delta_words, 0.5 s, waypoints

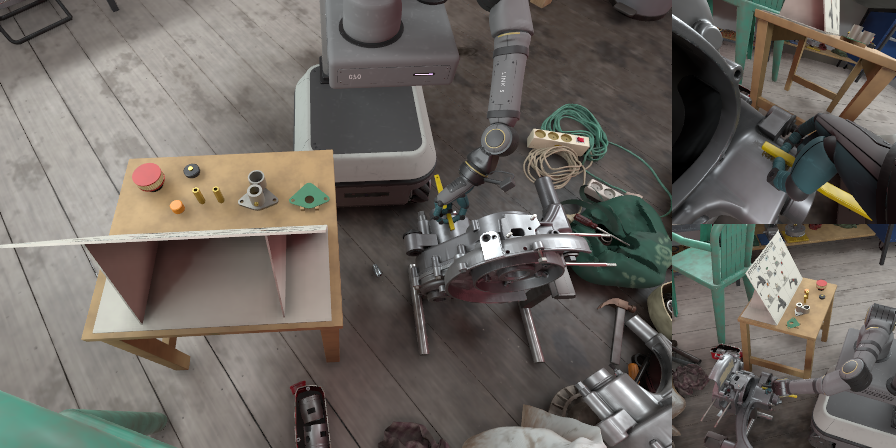R 259 799 441, 11 89 -44, -99 6 -13, 1, tips 16 29 90, 16 46 91, 6 38 52. Base. Camera 1099, -1 88 48, 100 1 0

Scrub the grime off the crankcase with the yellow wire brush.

R down 2 tipaway 1 close 1t503524483i505479482m500500500 B500500500
